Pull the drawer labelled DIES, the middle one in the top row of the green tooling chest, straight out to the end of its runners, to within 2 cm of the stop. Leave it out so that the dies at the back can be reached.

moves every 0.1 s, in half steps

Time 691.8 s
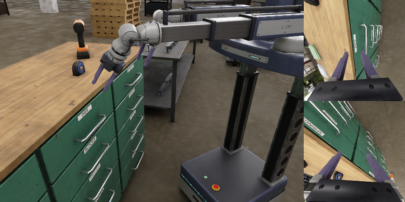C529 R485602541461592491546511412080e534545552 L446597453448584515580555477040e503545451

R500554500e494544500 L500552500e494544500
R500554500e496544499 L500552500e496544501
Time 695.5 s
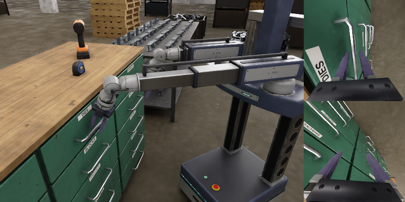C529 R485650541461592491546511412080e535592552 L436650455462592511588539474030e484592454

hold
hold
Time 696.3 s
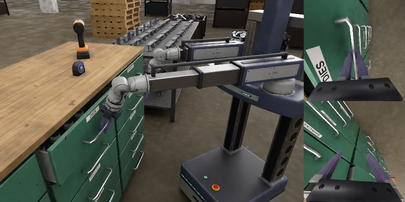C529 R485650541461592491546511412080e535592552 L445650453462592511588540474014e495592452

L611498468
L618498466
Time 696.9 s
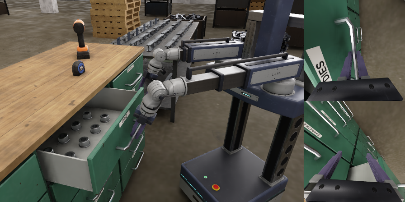C529 R485650541461592491546511412080e535592552 L482650442462592511588540474014e530592444

L611498466
L611498466
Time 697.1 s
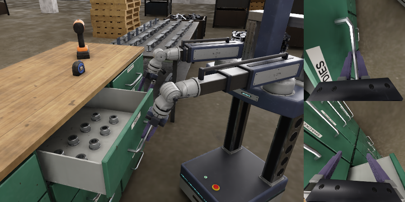C529 R485650541461591491546511412080e535592552 L491650439462592511588540474014e541592442

L613498466
L611498466
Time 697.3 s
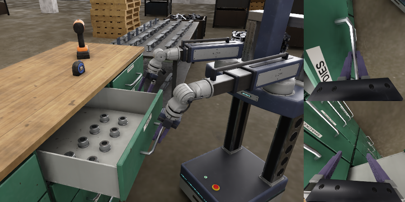C529 R485650541461591491546511412080e535592552 L503650436462592512588540474014e552592440

L609498465
L603498467
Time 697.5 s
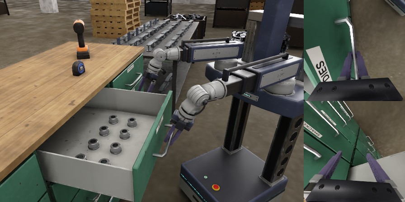C529 R485650541461591491546511412080e535592552 L518650432462592512588540474014e563592438

L595498471
L577498476
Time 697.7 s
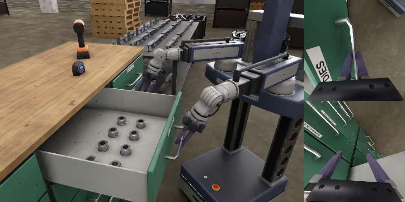C529 R485650541461591491546511412080e535592552 L528650429462592512588540474014e572592436

L558498481
L542498486
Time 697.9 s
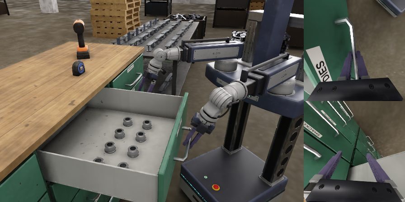C529 R485650541461591491546511412080e535592552 L535650427462592512588540474014e578592435

L531498489
L521498492
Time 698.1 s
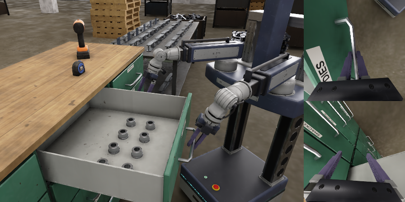C529 R485650541461591491546511412080e535592552 L538650426462592512588540474014e581592435

L517498493
hold
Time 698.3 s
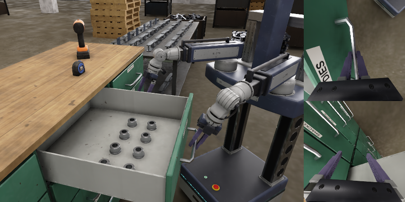C529 R485650541461591491546511412080e535592552 L539650426462592512588540474014e582592435

hold
hold
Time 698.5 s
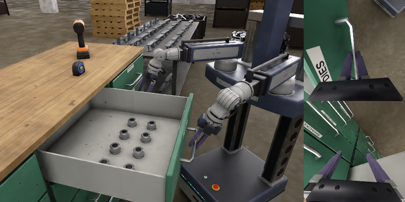C529 R485650541461591491546511412080e535592552 L539650426462592512588540474014e582592435

L510498495498500499526
hold
hold
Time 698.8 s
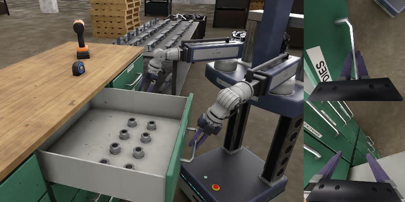C529 R485650541461591491546511412080e535592552 L539650425462592511588539474017e582592435

hold
hold
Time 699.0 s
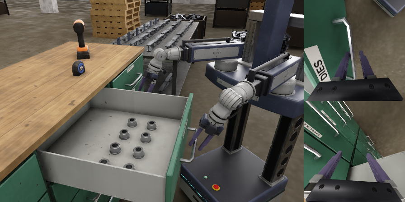C529 R486649540460591491546511412080e535592552 L541650425462592511588540474035e583592434

L497500501
L497498501500500500500
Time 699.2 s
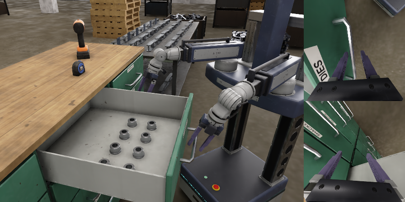C529 R486650541460591491546511412080e535592552 L541650425462592511588539474040e583592434

R500500500 L497492501503500509500
L496482501505500518500
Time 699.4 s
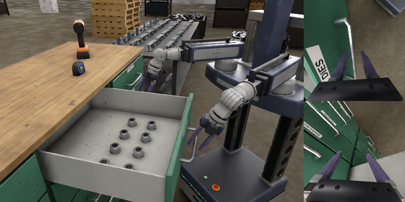C529 R486650541460591491546511412080e535592552 L540649425458590512586544475040e584592434

L504474499505500523500
L516470497507500523500
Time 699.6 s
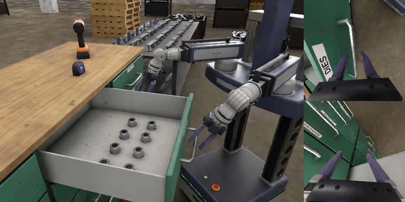C529 R486650541460591491546511412080e535592552 L540647425452587514583550475040e588592434

L533476489505500516500
L549484484503500509524
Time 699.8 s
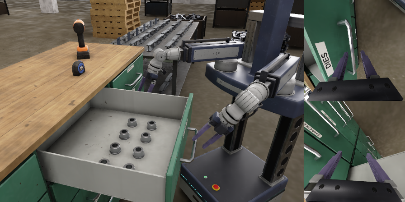C529 R486650541460591491546511412080e535592552 L545644424446582516579557477040e594592433

L567492481
L581496477500500500540
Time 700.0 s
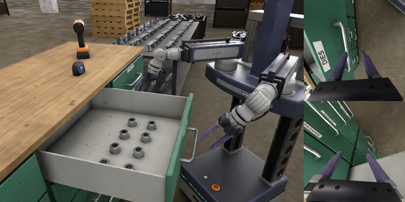C529 R486650541460591491546511412080e535592552 L553644421444582516578558477049e601592431

L579498475
L572500472
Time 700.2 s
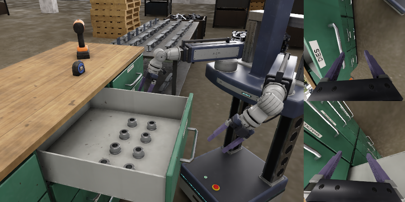C529 R486650541460591491546511412080e535592552 L561644419444581516578558477067e608592430

L554502475499500496500
L538502480
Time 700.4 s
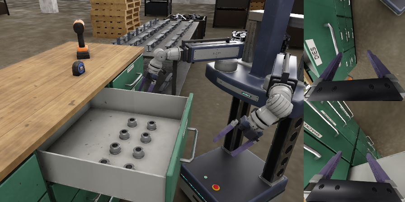C529 R486650541460591491546511412080e535592552 L566644416445582516579557477080e613592428

L518500489
L506500495
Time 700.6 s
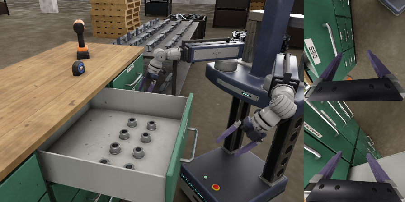C529 R486650541460591491546511412080e535592552 L568644415445582516579557477080e614592427

hold
hold
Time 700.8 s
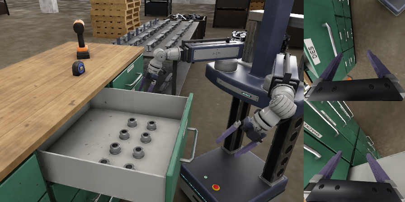C529 R486650541460591491546511412080e535592552 L568644415446582516579557477080e614592427

hold
hold
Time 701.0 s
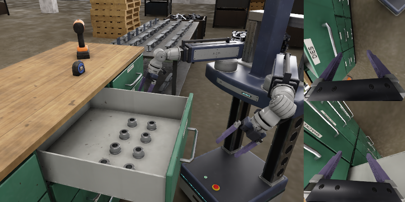C529 R486650541460591491546511412080e535592552 L568644415446582516579557477080e614592427

hold
hold
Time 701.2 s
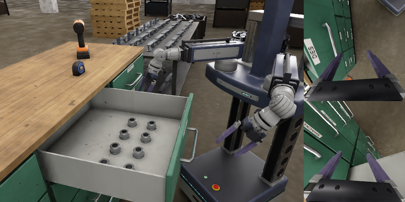C529 R486650541460591491546511412080e535592552 L568644415446582516579557477080e614592427

hold
hold
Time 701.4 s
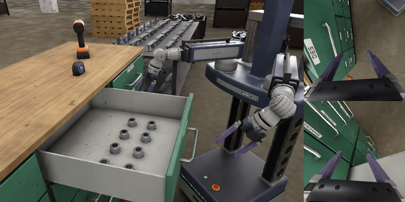C529 R486650541460591491546511412080e535592552 L568644415446582516579557477080e614592427

done
